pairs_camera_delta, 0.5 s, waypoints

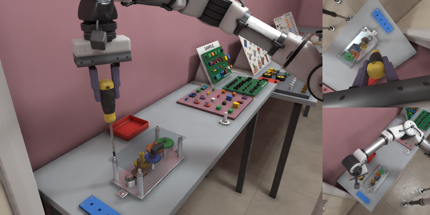R -121 -30 546, 1 90 44, -91 19 -37, 31. Base. Camera 1275, 1 -90 -44

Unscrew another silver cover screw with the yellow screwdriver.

position x=-1 y=+6 z=+3 rotation rx=-0.5 ry=-33.0 rz=-16.5 grip=-9 | base forward=+0 left=+0 turn_left=+0.0
